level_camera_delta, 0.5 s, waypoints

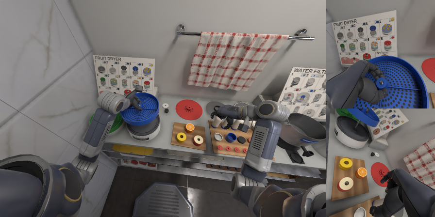R 301 507 329, 4 100 6, -63 -2 78, 46, tips 15 5 125, 15 88 125, 6 43 74, -10 40 66, -22 40 59. L -131 470 406, 38 91 14, 37 -1 -93, 23, tips 15 -28 124, 23 -66 125, 7 -67 125, -10 -42 56, -22 -42 51. Base. Head 5 50. Camera 1500, 0 77 64, 100 0 0

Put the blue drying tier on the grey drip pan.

R500500500500500500499t500500499i500500500m500500500r500500500l500500500 L501588499500500500485t501487497i499506498m500506498r500500500l501501501 E501499
